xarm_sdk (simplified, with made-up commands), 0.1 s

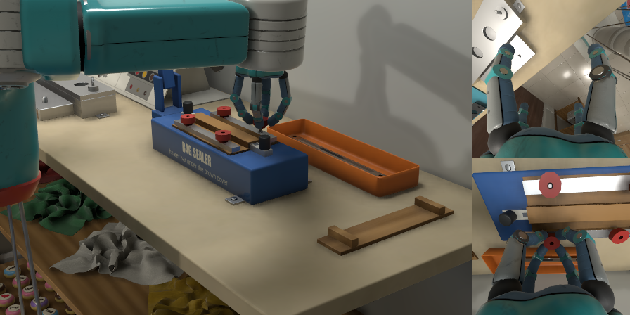R 529 -152 97, -1 1 -100, 79 61 -1, 21, tips 0 -17 123, 18 0 123, 0 17 123, -16 0 123. L 339 336 190, 0 0 -100, 0 -100 0, 126, tips 0 73 123, 73 0 123, 0 -73 123, -73 0 123. Camera -275 -1090 495, 58 73 -35, 78 -63 -2
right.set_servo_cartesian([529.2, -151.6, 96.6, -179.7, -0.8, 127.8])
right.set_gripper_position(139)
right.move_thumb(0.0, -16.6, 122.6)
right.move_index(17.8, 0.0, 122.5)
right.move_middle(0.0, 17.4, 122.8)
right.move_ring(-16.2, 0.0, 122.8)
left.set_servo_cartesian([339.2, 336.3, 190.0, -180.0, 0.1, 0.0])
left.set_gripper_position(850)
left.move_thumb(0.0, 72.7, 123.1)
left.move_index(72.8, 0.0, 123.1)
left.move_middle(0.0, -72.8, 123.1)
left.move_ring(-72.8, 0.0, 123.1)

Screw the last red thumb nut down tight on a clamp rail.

right.set_servo_cartesian([529.0, -151.6, 91.7, -179.7, -0.8, 127.8])
right.set_gripper_position(39)
right.move_thumb(0.0, -8.6, 118.6)
right.move_index(5.0, 0.0, 116.6)
right.move_middle(0.0, 4.7, 117.0)
right.move_ring(-3.3, 0.0, 116.7)
left.set_servo_cartesian([339.2, 336.3, 190.1, -180.0, 0.1, 0.0])
